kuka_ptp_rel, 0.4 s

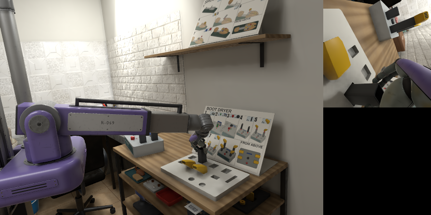R joints -4 78 149 46 -70 -128, 704 180 85, 44 15 -88, -33 94 0, 42, tips 15 19 122, 24 76 123, 7 76 123, -9 31 78, -18 32 70. Torso joints 698. Camera 237 -778 529, 27 94 -19, 95 -29 -9

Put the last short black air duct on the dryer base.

PTP_REL {A1 -0.03, A2 0.06, A3 -0.7, A4 -0.02, A5 -0.02, A6 0.07}
GRIP(33.8)
SET_thumb({thumb_x 0.0, thumb_y 6.8, thumb_z 0.0})
SET_index({index_x 0.0, index_y -5.8, index_z -0.3})
SET_middle({middle_x 0.1, middle_y -5.2, middle_z 0.0})
